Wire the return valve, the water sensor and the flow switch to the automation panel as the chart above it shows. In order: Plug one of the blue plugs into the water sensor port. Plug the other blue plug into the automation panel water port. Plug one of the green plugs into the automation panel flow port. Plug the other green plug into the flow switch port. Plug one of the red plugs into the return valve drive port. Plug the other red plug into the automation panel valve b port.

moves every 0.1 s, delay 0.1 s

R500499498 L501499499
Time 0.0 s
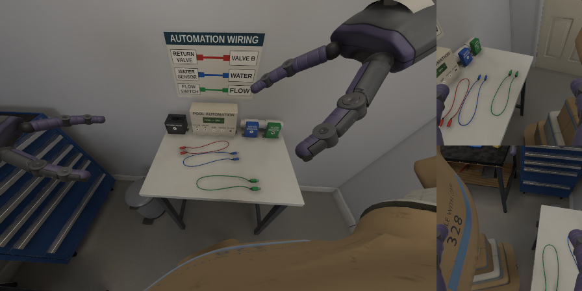C549 R520528291424563484486509599126t500426646i500574647e614524309 L439552297587540529531501405126t500575646i500426647e365551229 E480548

E510500
E534500
R501499499 L500498498 E561501
E575501
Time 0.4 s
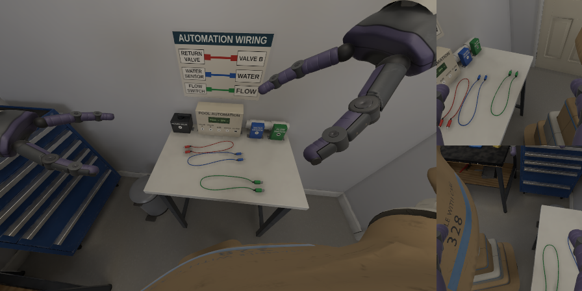C549 R524528289423563490494509599126t500426646i500574647e620524300 L444552302589540523524501403126t500575646i500426647e366551240 E484548

E567501
hold
hold
hold
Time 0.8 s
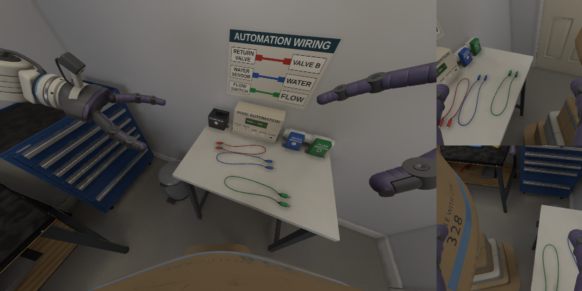C549 R539528281423563510520509598126t500426646i500574647e634524267 L465552314592540499498501400126t500575646i500426647e373550274 E499549

hold
hold
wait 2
R500500498 L500501499
R500506498e497509506 L500507499e504512504
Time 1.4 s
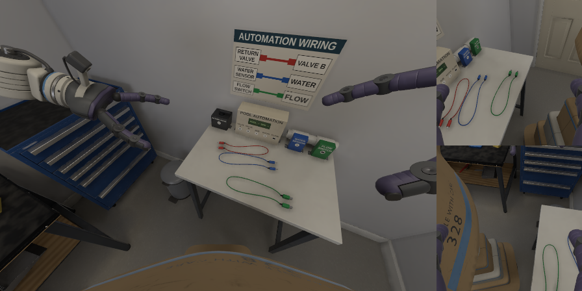C549 R540528281423563511521509597126t500426646i500574647e634524265 L466552314591540498497501400126t500575646i500426647e373551276 E500549

R500515499e495519510 L500515498e506523506
R500521499e495525510 L500521499e506528505
R499521498e497524507 L500521499e505527505
R499519498e496522507 L500519498e505525505
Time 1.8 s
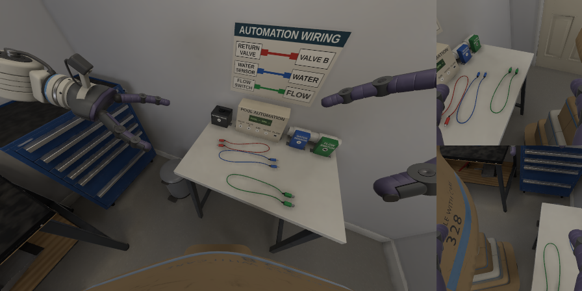C549 R540529280423562511521509597126t500426646i500574647e633525268 L465553314592540498497501400126t500575646i500426647e375554277 E500549

R500513498e496516507 L500512498e505520505
Re497507505 L500503498e504509505
hold
hold
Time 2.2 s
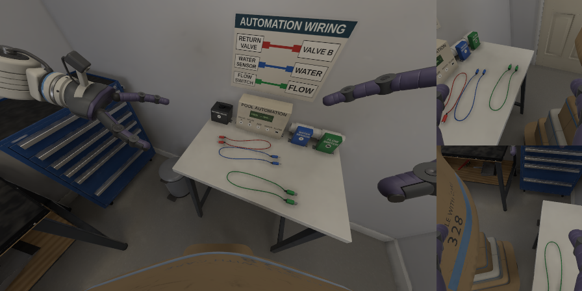C549 R540528280423562511521509597126t500426646i500574647e632525270 L465552314592540498497501400126t500575646i500426647e376555278 E500549

hold
hold
B500499499
B501497493
B502493483
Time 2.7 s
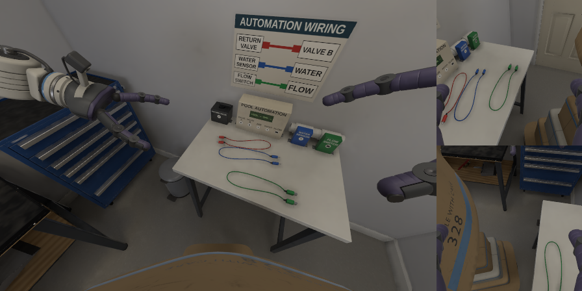C549 R540528280423563511521509597126t500426646i500574647e632525270 L466552314592540498497501400126t500575646i500426647e377555278 E500549

B503488471
L503499499 B504483461
B505478451
B506475442
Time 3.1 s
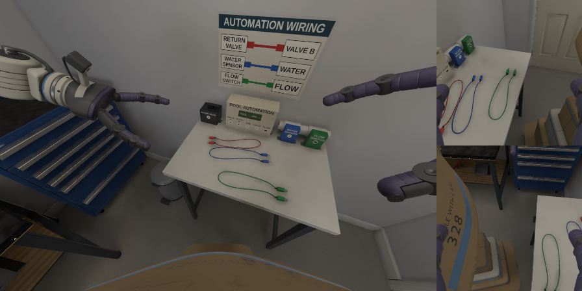C549 R540528280423563511521509597126t500426646i500574647e633525270 L466552314592540498497501400126t500575646i500426647e377555279 E500549

B507472434
B507469429
B507467424
B507466421
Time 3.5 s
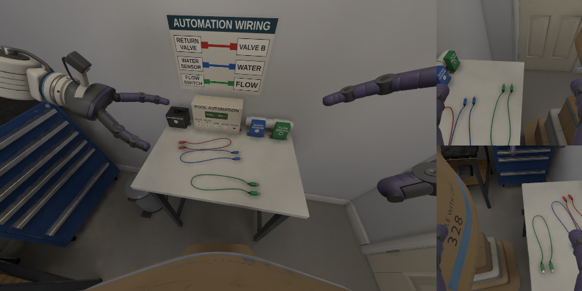C549 R540528280423563511521509597126t500426646i500574647e635525266 L466552314592540498497501400126t500575646i500426647e380555282 E500549

B508464419
B508465420
B507466422
B507468427
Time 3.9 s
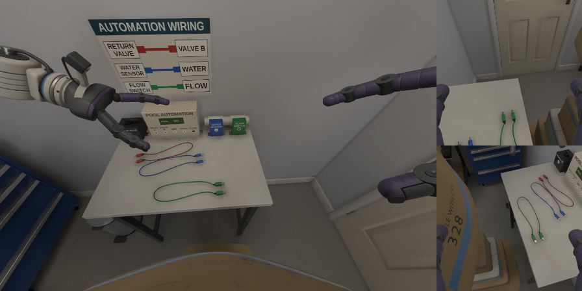C549 R540528280423563511521509597126t500426646i500574647e632525270 L465552314591540498497501400126t500575646i500426647e376555278 E500549

B507470432
B506474440
B505477448
B504482458
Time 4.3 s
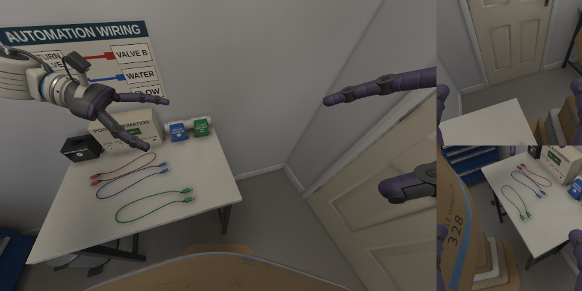C549 R540528280423562511521509597126t500426646i500574647e631525270 L465552314591540498497501400126t500575646i500426647e376555278 E500549

B503486467
B502490477
B501495489
hold
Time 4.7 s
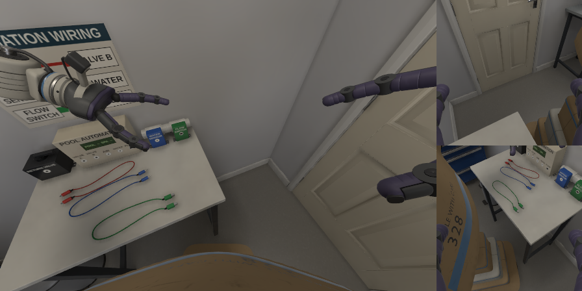C549 R539528280423562511521509597126t500426646i500574647e631525270 L465552314591540498497501400126t500575646i500426647e376555278 E500549

hold
hold
hold
hold
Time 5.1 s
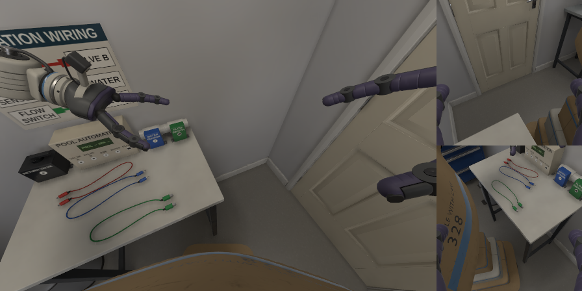C549 R540528280423563511521509597126t500426646i500574647e632525270 L466552314592540498497501400126t500575646i500426647e377555278 E500549

R500499498492507501500t500501500i500499500e503498495 L497503498500499499500t500499501i500502501
R500499498482515503500t500506502i500491503 L493508497500498498500t500494502i500510503e491505487
R500499498471524504500t500504500i500496500 L489513496500497496500t500496500i500505500e487509480
R499499499462530505500t500504499i500497499e501500499 L487516496500496495500t500497499
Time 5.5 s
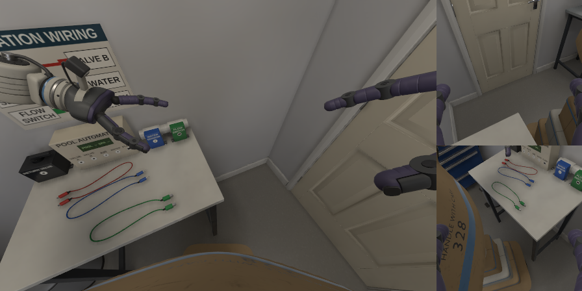C549 R540528280423562511535527590124t500429647i500570648e632525268 L464555314592538500499501400124t500571647i500431648e373557273 E500549

R499499499458534506500t500502499i500499498 L484520497500495494500t500498498i500500498
R500499498458534506500t500503499i500498499 L482523497500495494500t500497499i500502499
R500499498458535506500t500504500i500496500 L480526496501495493500t500496500i500504500
R500499499458534506500t500504500i500495500 L480526496501494493500t500496500i500505500
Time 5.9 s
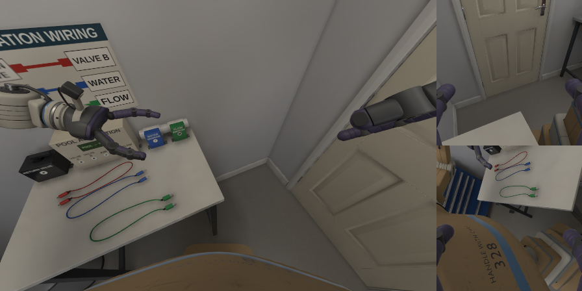C549 R540528280423563511562571532117t500433646i500566647e633524268 L457564313595530506506501400117t500567646i500434647e367563258 E500549

R500499499458535506500t500504500i500495500 L479527497500494494500t500496500i500504500
R500499498458535506500t500506500i500495500 L479526498500494495500t500492500i500504500
R500499498459534506500t500502500i500495500 L480525499501494495500t500497500i500504500
R501499499458534506500t500507500i500495500 L479526499501494496500t500493500i500504500
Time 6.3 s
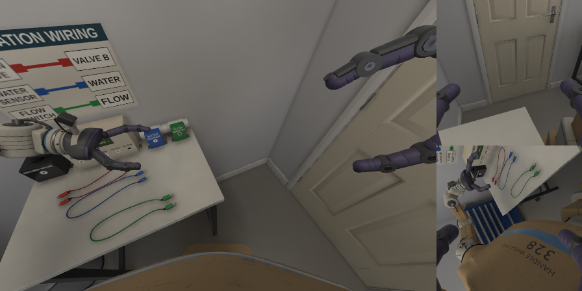C549 R540528280423563511552572454104t500439646i500560647e633524268 L447575313596522515515501401105t500560646i500439647e363564245 E500549

R501499499457534506500t500501500i500495500 L479526499501493497500t500499500i500504500
R500499499457534506500t500507500i500495500 L479525500500494497500t500493500i500504500
R500499498458534506500t500501500i500495500 L479525501500494498500t500499500i500504500
R501499499458534506500t500508500i500495500 L480525502500494499500t500493500i500505500
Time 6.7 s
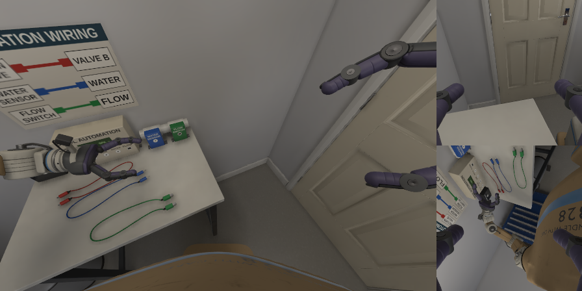C549 R540528281423563511509527404094t500444646i500555647e632524269 L438587314596516524524501403095t500555646i500444647e363565238 E500549

R501499498457535506500t500507500i500495500 L479525502500494500500t500494500i500505500
R501499498458535506500t500507500i500495500 L479524503500494501500t500493500i500505500
R500499499458534506500t500505500i500495500 L479523504499494502500t500494500i500505500
R500499499457535506500t500505500i500495500 L479523504499493503500t500495500i500505500
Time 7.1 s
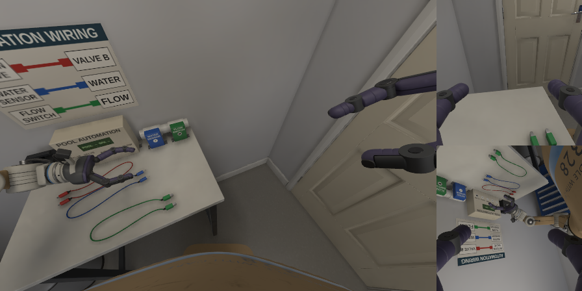C549 R540528280423563511465473410082t500451646i500550647e632524269 L430596315594516531532501405084t500549646i500448647e363566236 E500549

R501499499457534506500t500505500i500495500 L479523505499493503500t500495500i500505500
R501499498458534506500t500505500i500495500 L479522505498494504500t500496500i500505500
R501499498459534506500t500500499i500495500 L479521506498494505500t500495500i500505500
R500499498461533506500t500503500i500495500 L479522507497494506500i500505500
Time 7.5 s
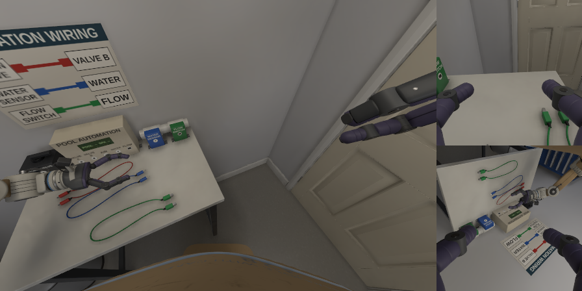C549 R540528281423563511436425481069t500458646i500543647e632524270 L419608318589522541541500409071t500543646i500455647e364567236 E500549

R500499499475520504500t500507499i500490499 L480523507497494506500t500496500i500505500
R501499499t500503500i500498500 L480522508497494506500t500496500i500505500
Rt500507500i500490499 L480523508496493507500t500495500i500505500
Rt500498501i500503501 L481523508496493508500t500495500i500505500
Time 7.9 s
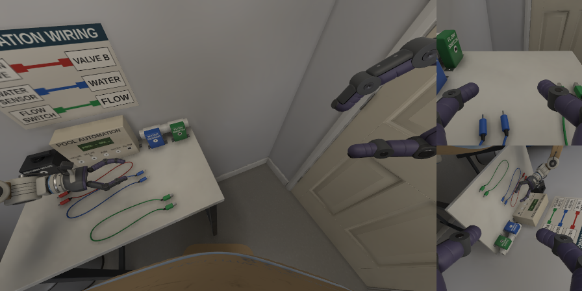C549 R540528281423563511440423520058t500462645i500536646e632524270 L411618322584529546548500412062t500538646i500460647e364568238 E500549

L484523508496494508500t500495500i500505500
L486523509495494507500t500495500i500505500
L491520509495495506500t500495500i500505500
L496518508496496506500t500490500i500510500
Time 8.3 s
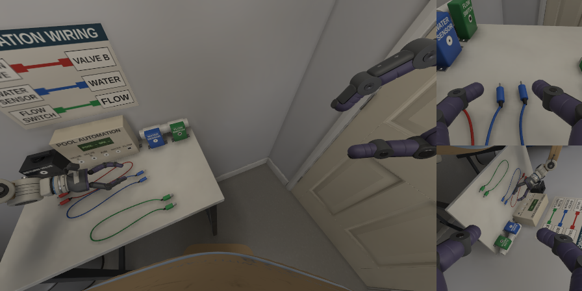C549 R540528281423563511440423519061t500461646i500538647e632525270 L403629326576541551556500417050t500532646i500465647e365570241 E500549

L500513506497496505500t500488500i500512500
L503509504498497503500t500495500i500512500
L502504502t500495500i500505500
L501500500500499501500i500505500
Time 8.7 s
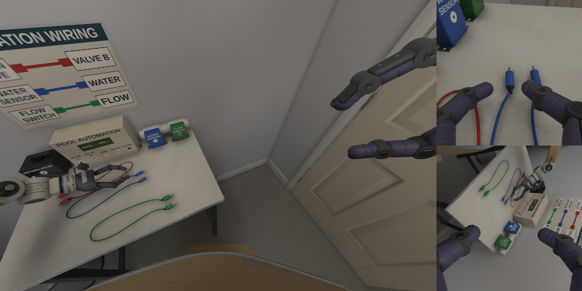C549 R540528280423563511440423519062t500460646i500539647e632525270 L402636329570548553560500420027t500521646i500478647e367573244 E500549

Lt500494499i500506498
Lt500499500i500503500
hold
hold
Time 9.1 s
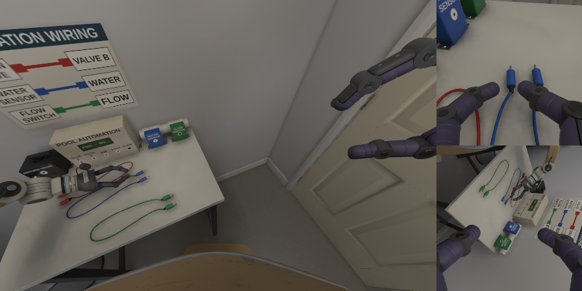C549 R540528281423563511440423519062t500460646i500539647e632525270 L402636329569548553561500421019t500518646i500482647e367573243 E500549

R501499498 L502497499
R502498497
hold
L501498498
hold
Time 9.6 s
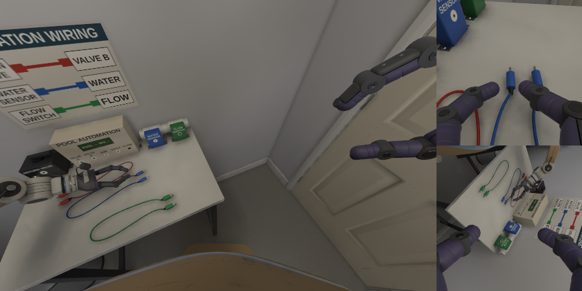C549 R540528280423563511440423519062t500460646i500539647e632524270 L403636329569548553561500421020t500518646i500482647e367573243 E500549

hold
L505502502
L509506505
L513509508
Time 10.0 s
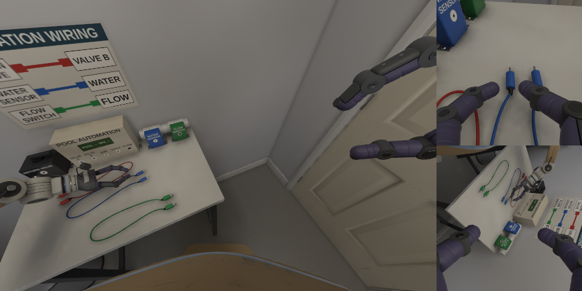C549 R540528280423563511440423519062t500460646i500539647e632524270 L403636330569548553561500421020t500518646i500482647e367573244 E500549

L514512508
L513513508
L511513506
L507511504
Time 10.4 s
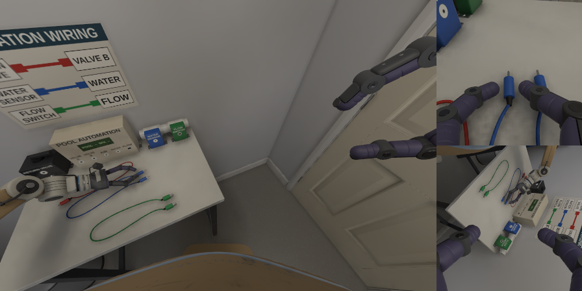C549 R540528280423563511440423519062t500460646i500539647e632524269 L408642333570548553561500421020t500518646i500482647e371578248 E500549

L503507501t500495500i500505500
L502503500
L501501499t500495500i500505500
Lt500495500i500506500
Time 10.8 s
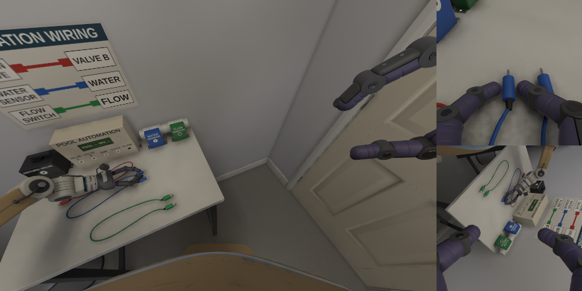C549 R540528280423563511440423519062t500460646i500539647e632524269 L411645335570548553561500421014t500515646i500485647e373580250 E500549

Lt500494500i500501500
Lt500490496i500514494
Lt500481490i500528485
R500500500499501500500t500501500i500499500 L500499500t500474484i500538475
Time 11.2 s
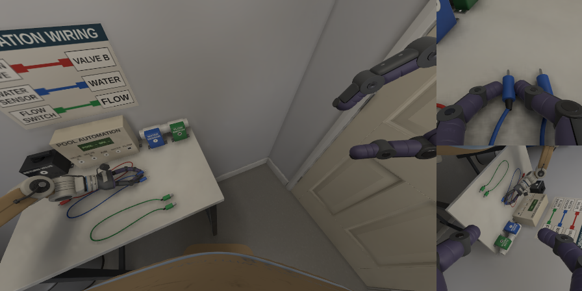C549 R540528280423563511440422519062t500460646i500539647e632525270 L411645335570548553561500421009t500512647i500487647e373581251 E500549

R503506504497502501500t500505499i500493499e505507494 L501489500i500536477
R506514510495503501500t500505500i500495500e509513491 L503478500500498501500t500475486i500537477
R511524518492506502500t500504499i500495499 L505473500500492501500t500481490i500531483
R514532524489508502500t500511498i500484497 L507474501500486500500t500487494i500522489e491495471
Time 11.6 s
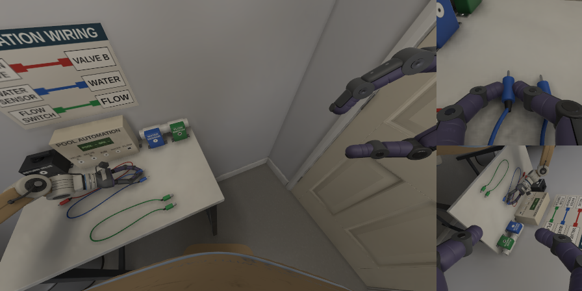C549 R542532284422562510442423526053t500465646i500534647e635530266 L412640335568549555563500422007t500511645i500488646e371579245 E500549

R516537527487509503500t500504499i500495499 L508477502500482500500t500488495i500521491
R516538529486511503500t500510498i500485497 L509479505501481500500t500485493i500524488
R516539529486512502500t500501501i500499501 L511483508501481499500t500487494i500521490
R515539527487512502500t500507499i500489498 L513487510501481499500t500484493i500524488
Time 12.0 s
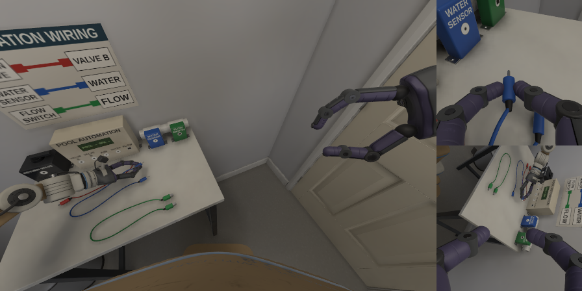C549 R547547295421561508449427546037t500472645i500525645e638537262 L414632337553549569579500439008t500512646i500488646e369578236 E500549

R514538525487513502500t500499501i500501501 L515491511501480500500t500487494i500521490
R513536523488514502500t500507499i500490498 L516494512501480500500t500484493i500524488
R512535522488515502500t500501501i500503502 L517497513500480500500t500487494i500521490
R511533521489515502500t500503500i500495500 L516499514500481501500t500484493i500524488
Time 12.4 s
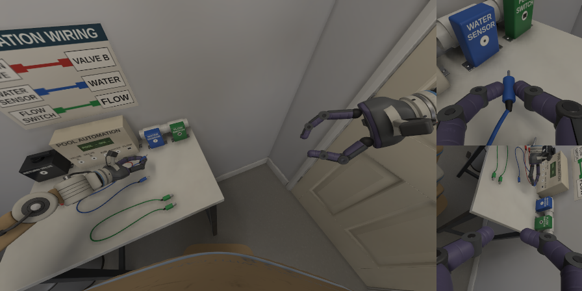C549 R553563306420560510462437568026t500476645i500519645e639544258 L419628343531548582593500464008t500512646i500488646e376587233 E500549

R511532520490516502500t500509498i500487496 L516500514501481501500t500482491i500528485
R510531519490516502500t500499501i500504501 L516502514501480500500t500479489i500531482
R509529517490516503500 L515504515500480500500t500477488i500534480
R509528516491516503500 L513506516500481501500t500475486i500537477
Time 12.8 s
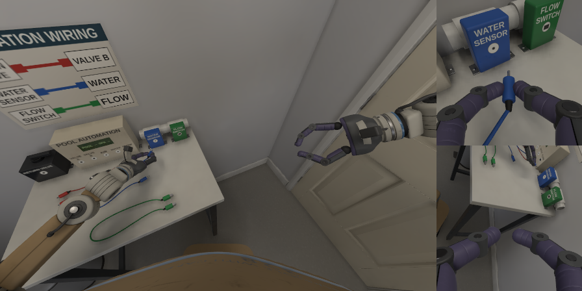C549 R558578316421559518481449584011t500483644i500511643e639548256 L425629349507548587600499492007t500512646i500488646e393601236 E500549

R508527516492516503500t500498501 L510508517500480501500e552516528
R507526515492516504500 L505508518500480501500
R507526514492517504500 L501507518500481501500
R506525514492517504500 L498506517500483502500
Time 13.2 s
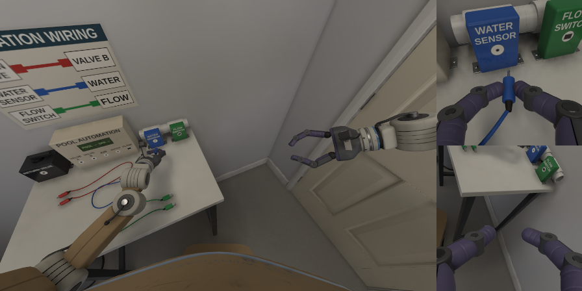C549 R562592324424558529507463592027t500477646i500521646e639553253 L428633358480549585597499524007t500511646i500488646e418609250 E500549

R506524513493516504500 L496503516500487502500
R505524512493516504500 L494501515500492502500
R505523512493517504500e499507498 L495499509500496501500
R505523512494517504500 Lt500477488i500534480
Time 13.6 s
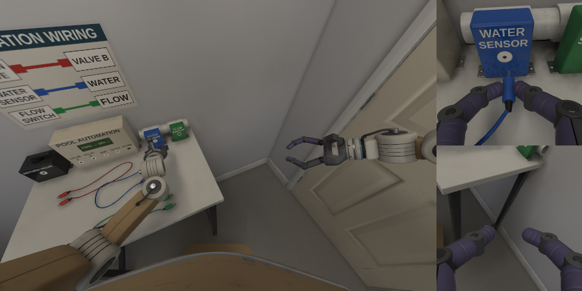C549 R564602330428557539528473592028t500477646i500522646e638556252 L427634364466549580592500539007t500511646i500488646e426608257 E500549

R506522511494517504500 L499499499t500483492i500526487
R505523511494517505500 Lt500489495i500518492
R505522511495517506500
R505523511495517506500
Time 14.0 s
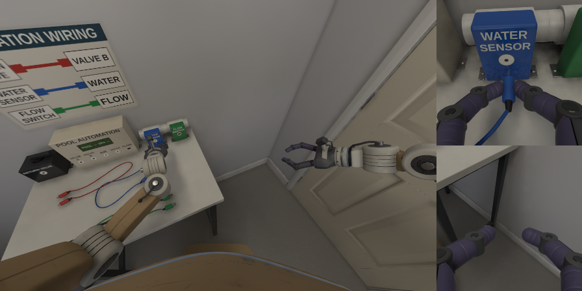C549 R568614336436557552555487583028t500477646i500522646e637562251 L426634365465549580592500540008t500512646i500488646e427607258 E500549

R504521510495516505500
R504520509495515505500
R503516507497512504500
R502510505498509503500
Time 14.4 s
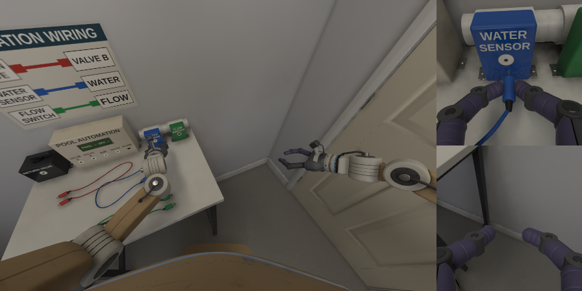C549 R570623341443556560571497570028t500477646i500522646e635567251 L426634365465549580592500540008t500512646i500488646e427607258 E500549

R500504502499505501500
R500500500
hold
hold
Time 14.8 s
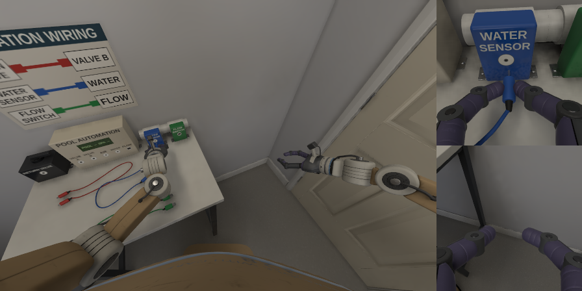C549 R571626343447556564577500564028t500477646i500522646e634569251 L426634365465549580592500540008t500512646i500488646e427607258 E500549

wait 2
R497497499 L498499499
hold
L498499499
hold
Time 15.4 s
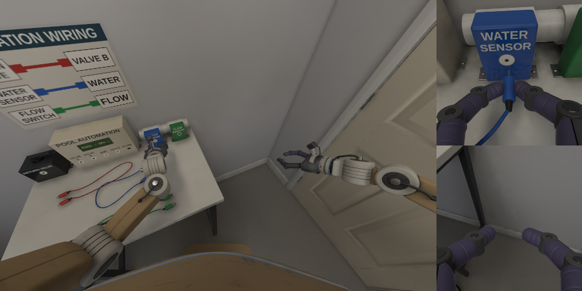C549 R570626343447556564577500564028t500477646i500522646e634569251 L426634365465549580592500540008t500512646i500488646e427607258 E500549

hold
L497499501500499500500
L496499504500498499500
L496499505499498499500
L496498504
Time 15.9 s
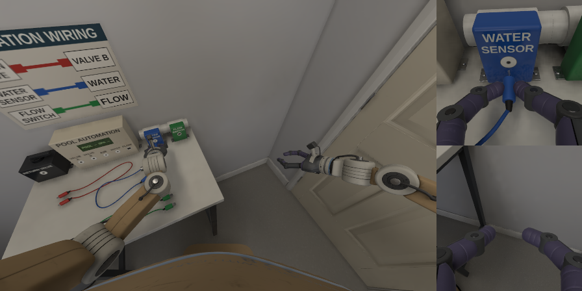C549 R570626343447556564577500564028t500477646i500522646e634569251 L425635366463550579591500542008t500512646i500488646e428606260 E500549

L497499503
L497499503
L497498503
L497498502
